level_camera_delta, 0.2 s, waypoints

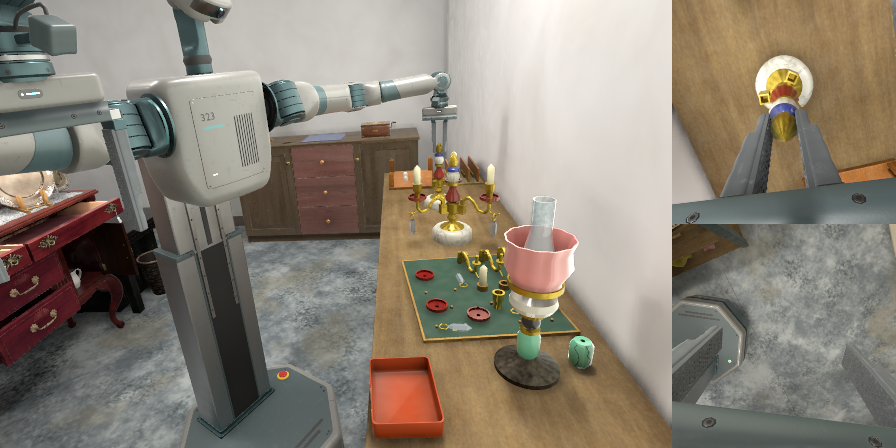R -296 152 392, 0 100 0, -61 0 -79, 128. L 386 354 1603, 0 100 0, -97 0 25, 25. Base. Camera 594, -3 37 93, 100 9 0

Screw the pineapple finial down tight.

R500500501 L488490494500505500475 B500500500
